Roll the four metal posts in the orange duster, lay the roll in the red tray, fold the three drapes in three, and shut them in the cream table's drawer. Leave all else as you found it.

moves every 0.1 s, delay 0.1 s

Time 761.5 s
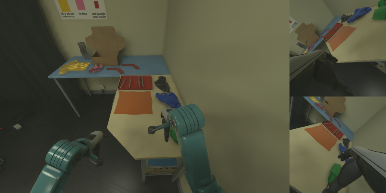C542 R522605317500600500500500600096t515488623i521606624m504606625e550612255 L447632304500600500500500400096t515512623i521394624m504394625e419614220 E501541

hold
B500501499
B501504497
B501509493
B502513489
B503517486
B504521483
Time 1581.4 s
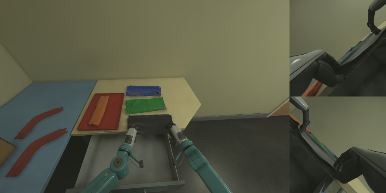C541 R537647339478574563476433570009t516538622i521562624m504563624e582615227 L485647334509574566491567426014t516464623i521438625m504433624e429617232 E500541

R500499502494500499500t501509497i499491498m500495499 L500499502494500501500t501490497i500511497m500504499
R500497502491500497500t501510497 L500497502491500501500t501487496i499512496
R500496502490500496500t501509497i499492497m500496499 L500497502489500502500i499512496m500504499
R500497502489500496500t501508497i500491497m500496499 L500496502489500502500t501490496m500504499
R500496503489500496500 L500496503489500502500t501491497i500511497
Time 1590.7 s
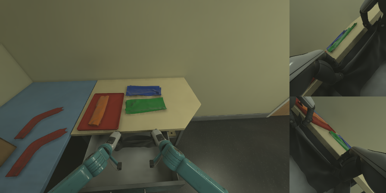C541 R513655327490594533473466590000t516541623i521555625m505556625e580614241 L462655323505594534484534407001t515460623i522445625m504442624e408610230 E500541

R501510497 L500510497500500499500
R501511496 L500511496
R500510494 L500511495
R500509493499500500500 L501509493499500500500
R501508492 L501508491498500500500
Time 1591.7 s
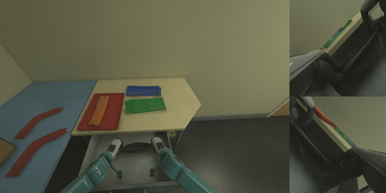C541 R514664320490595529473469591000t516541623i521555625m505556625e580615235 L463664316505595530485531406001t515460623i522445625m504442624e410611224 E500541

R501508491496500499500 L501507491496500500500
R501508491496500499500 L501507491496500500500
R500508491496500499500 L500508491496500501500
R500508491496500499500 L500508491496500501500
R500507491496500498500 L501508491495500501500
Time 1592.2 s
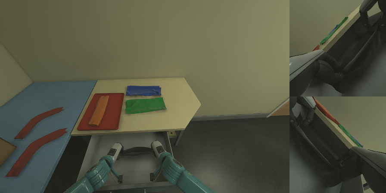C541 R514668314492597523472476593000t516541623i521555625m505556625e580615234 L463668311504597524484524404001t515460623i522445625m504442624e410611223 E500541

R501507491496500498500 L501508491495500501500
R500508492495500499500 L500507491495500501500
R500508492495500499500 L500508491495500501500
R500508492495500498500 L501508492495500501500
R500508492494500498500 L501508493494500501500
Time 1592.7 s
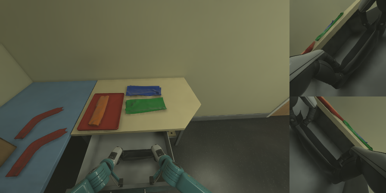C541 R514672310495599515472484595000t516541623i521555625m505556625e580615234 L464672306502599515484515402001t515460623i522445625m504442624e410611223 E500541

R500508493494500498500 L501508493494501501500
R500508493494500499500 L500509492494501501500
R501509492494500499500 L500509492494500501500
R501509492494500498500 L500508493494500501500
R500509492494500498500 L501508493494500501500
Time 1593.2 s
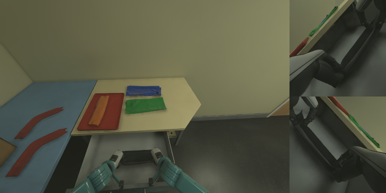C541 R515677305498600504472496596000t516540623i521555625m505556625e579615235 L464677301501600504484504401001t515460623i522445625m504443624e410611225 E500541

R500509493494500498500 L501509493494500501500
R500510494494500499500 L501510493494500501500
R500510494495500499500 L501510494494500501500e501500506
R500509494495500498500 L500510495495500501500e501500507
R500508496496500498500 L500508496496500501500
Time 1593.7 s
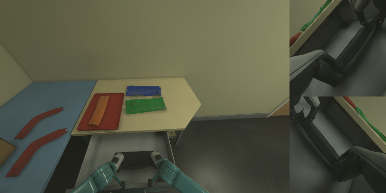C541 R515682301501600494472506596000t516540623i521555624m505556625e577616236 L465682297499600493484493402001t515460623i522445625m504443624e411612227 E500541

R500506498497500499500 L500506496497500500500
R500503498 L500503498498500500500
hold
Lt502483493
hold
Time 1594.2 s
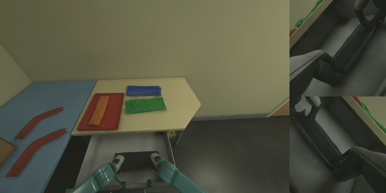C541 R515684300503599490472510595000t516540623i521555624m505556624e576616237 L465684296499599489484489402001t515461623i522446625m504443624e411612228 E500541

Rt501515494i499490496m500495498
R501500500499500500500t501508497i499495498m500499499 Lt502490496i498507497m500500499
Rt500496500i500505500m499506500 Lt501503500i499496500m500494501
R500500500t499487502i500511501m499511501 L500500500499500500500t500512501i499488500m500491501
R500500500499500500500t499485502i500512501m500511501 Lt500514501i500487500m500491501
R499500500498500499500i500509501 L500500499499500501500t500512501
R500500500t500495500i500503500m500503500 L500500499499500501500t500505500i500496500m500498500
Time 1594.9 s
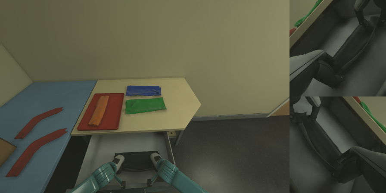C541 R515684300503599488472512595022t515529625i521566625m504566625e576616237 L465684296499599488484488402022t515471624i521434625m504434625e411612228 E500541

R499500499499500500500
R500500499498500500500 L500500499498500500500
R499500498497500499500 L501501498497500501500
R499501497496500499500 L501501496496500501500
R499502495495500498500 L501501495495500501500
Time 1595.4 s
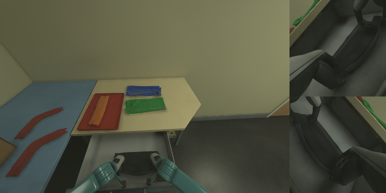C541 R515684298504599484472517594026t515526624i521567625m504568625e575616238 L465684295497599484484484403027t515474624i521432625m504432625e412612229 E500541

R499502495494500498500 L501501495494500501500
R498502494494500498500 L502502495494500501500
R499501495494500499500 L502502495494500501500
R498501495494499499500 L501501494494500501500
R499500495494500498500 L501500494494500501500
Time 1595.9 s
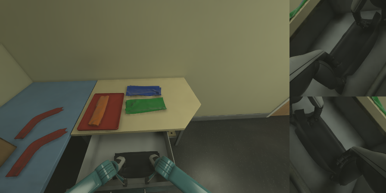C541 R514685296507596474472527592026t515526624i521567625m504568625e573616241 L465685292496597474484474405027t515474624i521432625m504432625e413613232 E500541

R499500494494500498500 L501500495494500501500
R499500494494500498500 L502500495493500501500
R499500495494500498500 L501500494493500501500
R498499495495500499500e498499507 L501499495494500501500
R499494496497500499500e502499504 L500494496
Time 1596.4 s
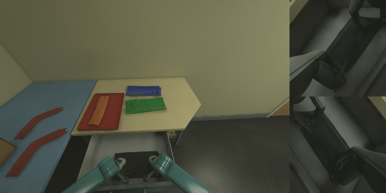C541 R514685292511593464473538589026t515526624i521567625m504568625e571616243 L466685288494593463485463408027t515474624i521432625m504432625e415613234 E500541

R501489498 L500489498
R502484499501500500500 L498485499502500500500
R502482501503500501500 L498482501504500500500
R502481501504500501500 L498480501504500499500
R502480502504500501500 L498480502504500499500
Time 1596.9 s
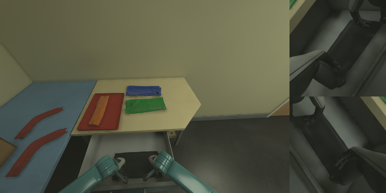C541 R514677292510593466473536590026t515526624i521567625m504568625e574615242 L465676288494594466485465407027t515474624i521432625m504432625e411612232 E500541

R502479503505500502500 L497480503504500499500
R503479505505500502500 L498479505505500499500
R503479508506500502500 L498478508507500499500
R503478512508500502500 L497478511508500499500
R503478513508500502500 L497478513508500499500e491496503
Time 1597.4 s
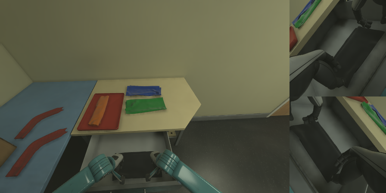C541 R515666295507597475472526592026t515526624i521567625m504568625e579615241 L464666291496597475484475404027t515474624i521432625m504432625e407610231 E500541

R503478514508500502500 L497477513508500499500
R503477514509500502500 L498477514509500498500
R503477514509500502500 L498477514509500498500
R502478514508500503500 L497478513509500498500
R502479513508500503500 L497479513509500499500
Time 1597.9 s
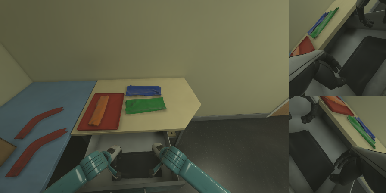C541 R517654303503600491471510595026t515526624i521567625m504568625e582614242 L463654299499600491484491402027t515474624i521432625m504432625e403608232 E500541

R502482511507500502500 L498483511507500499500
R502487508505500501500 L499487508504500499500
L499493504502500500500
R500498501 L499498501501500500500
hold
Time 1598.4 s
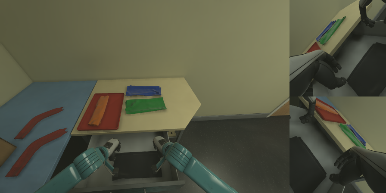C541 R517647307500600499471501596026t515526624i521567625m504568625e583613243 L462647303500600500484500401027t515474624i521432625m504432625e402607232 E500541

hold
R500499503t500497500i500503500m500503500 L501499503t500503500i500497500m500496500
R501497506t500491500i500509500m500508500e502498506 L502497506t500509500i500491500m500491500
R502494511501500500500t500488500i500512500m500511500e503497510 L503494510501500500500t500511500i500489500m500489500
R503491515 L505491514
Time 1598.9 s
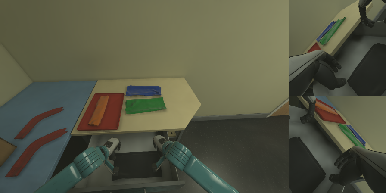C541 R518646310500600500471500596040t515520624i521575625m504574625e584612245 L463646306500600501484501401041t515481624i521425625m504425625e403608234 E500541

R504488519501500501500 L506488518501499500500
R504486522502499501500 L507486521
R505485524 L507485522501500500500
R504485525502500500500 L507485523502500499500
R504485524 L507485523
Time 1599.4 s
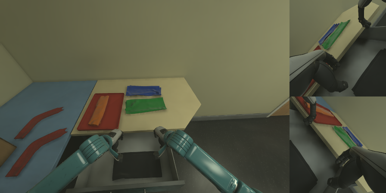C541 R520639320499600502470498595050t515514624i521579625m504579625e583610254 L466639316500600502484502401049t515485624i521421625m504421625e409609244 E500541

R504486524502500500500 L507486523501499500500
R505488525501499501500 L508488524501499500500
R505490526501499501500 L507490524
R506493526 L507493525e509495521
R506496527 L507496526
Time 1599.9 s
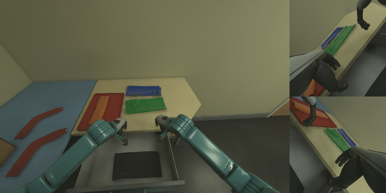C541 R522633334498600504470495595050t515514624i521579625m504579625e582606262 L469633328501600504486504401049t515485624i521421625m504421625e415607256 E500541

R506499528500499500500 L507499527
R506501528 L507501527
R506500528 L507501528500499500500
R506500528500499500500 L507500528
R506500528499499500500 L507500528
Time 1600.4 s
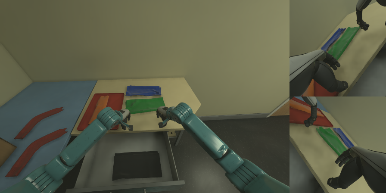C541 R525633350498600504468496595050t515514624i521579625m504579625e580602271 L473633344500600503486503401049t515485624i521421625m504421625e422604266 E500541

R506501528 L506500528500500500500
R506501528500500499500 L507500528
R507501528 L507501527500499500500
R506500528500499500500 L507501527500499500500
R506501527 L506501527
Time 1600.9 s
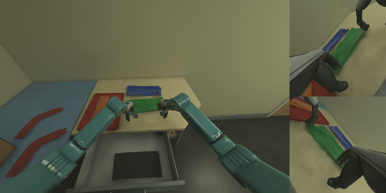C541 R528633364499600502468498595050t515514624i521579625m504579625e575595281 L477633358500600502487502401049t515485624i521421625m504421625e431599276 E500541

R505502524499500500500 L505502524499500500500
R504503520499500499500 L504503519
R502505515 L503505514
R501508510499500500500 L502507510499500500500
R501509507 L500509508
